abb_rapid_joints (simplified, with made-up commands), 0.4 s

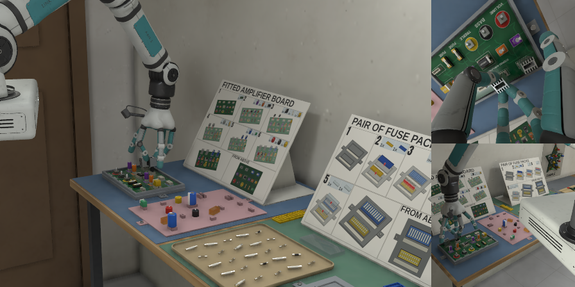R joints -39 55 89 5 44 14, 482 358 62, -14 -4 -99, 92 35 -15, 15, tips 0 -23 146, 89 -29 145, 7 9 146, -6 9 147, -90 -29 145. Torso joints 761. Base. Camera 228 -1583 650, 21 94 -27, 98 -22 0
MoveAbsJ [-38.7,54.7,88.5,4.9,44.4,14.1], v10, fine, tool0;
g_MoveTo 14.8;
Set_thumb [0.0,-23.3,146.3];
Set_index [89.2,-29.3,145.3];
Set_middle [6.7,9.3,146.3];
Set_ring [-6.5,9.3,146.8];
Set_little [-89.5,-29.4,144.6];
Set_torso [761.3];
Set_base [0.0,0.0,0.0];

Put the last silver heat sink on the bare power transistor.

MoveAbsJ [-38.7,55.2,88.3,4.9,44.2,14.1], v10, fine, tool0;
g_MoveTo 0.2;
Set_thumb [0.0,-12.6,141.3];
Set_index [88.8,-29.3,145.4];
Set_middle [2.0,2.7,141.9];
Set_ring [-1.5,0.9,141.5];
Set_little [-89.2,-29.4,144.7];
Set_base [0.2,0.1,0.0];
